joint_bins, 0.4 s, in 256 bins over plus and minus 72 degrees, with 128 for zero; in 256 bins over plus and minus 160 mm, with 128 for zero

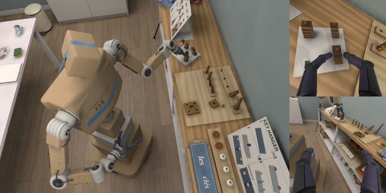R joints 2 44 -23 116 -53 9 107, 269 -94 124, 11 94 -33, 98 -5 19, 126, tips 0 -74 146, 0 74 147. L joints 31 8 67 87 15 -70 64, 370 698 71, 48 42 -77, 82 -52 23, 29, tips 0 23 145, 0 -23 146. Torso joints 543. Base. Camera 645 -425 1381, -28 43 -86, 91 41 -9

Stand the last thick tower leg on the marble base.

128 128 128 128 128 128 128 255 128 128 128 128 128 128 121 131 117 149 138 106 130 74 128 128 128 128 128 128 128 128 128 128
